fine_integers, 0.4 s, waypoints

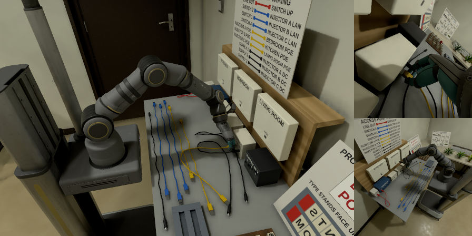R 559 3 792, 14 1 -99, 0 -100 -1, 10, tips 14 28 105, 20 51 105, 6 51 105. Base. Camera 259 -663 1455, 10 81 -58, 98 -17 -7
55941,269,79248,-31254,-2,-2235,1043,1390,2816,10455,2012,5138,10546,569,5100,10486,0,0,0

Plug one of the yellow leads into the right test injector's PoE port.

56486,220,79209,-31255,-8,-2233,0,1486,3691,10227,1933,4673,10415,544,4762,10355,-1,-12,0
